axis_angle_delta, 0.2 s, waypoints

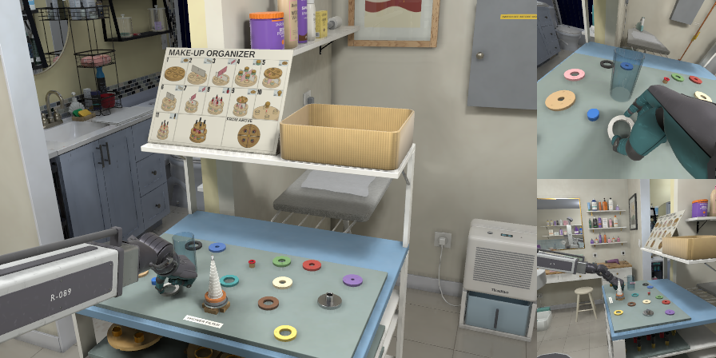R 679 91 32, 8 42 -91, 97 -23 -2, 18, tips 17 19 122, 15 73 123, 7 32 77, -8 29 70, -16 30 61. Base. Camera -277 -718 775, 83 44 -35, 46 -89 -4

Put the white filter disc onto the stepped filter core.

position: -0.1 0.0 0.9; rotation: -0.66 -0.70 0.28 0.1; gripper: 0.3; thumb: 0.1 2.3 -0.6; index: 0.3 -2.1 -0.4; middle: 0.0 -0.1 -0.4; ring: 0.0 -0.1 -0.4; little: 0.0 0.0 -0.2
base: 0.1 -0.1 0.0
